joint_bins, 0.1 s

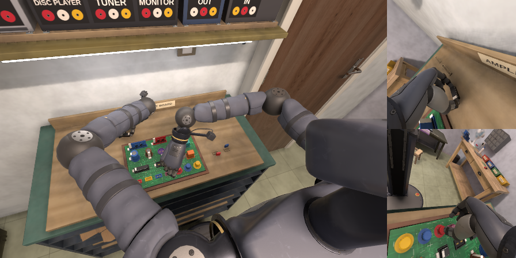R joints 86 2 -101 83 122 -62 -70, 372 139 74, 1 -1 -100, -77 64 -1, 14, tips 15 27 125, 15 67 125, 7 44 74, -10 40 66, -22 39 59. L joints 89 31 -113 75 62 -88 125, 630 301 34, 1 3 -100, -27 -96 -3, 19, tips 15 -23 124, 15 -69 125, 7 -45 63, -10 -43 56, -22 -42 51. Torso joints 717. Camera 78 252 739, 55 -29 -78, -34 -93 11

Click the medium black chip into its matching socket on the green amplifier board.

128 128 128 127 128 127 128 36 128 128 128 128 128 128 128 128 128 128 128 128 128 128 128 128 128 128 127 128 129 127 8 128 128 128 128 128 128 128 128 128 128 128 128 128 128 128 128
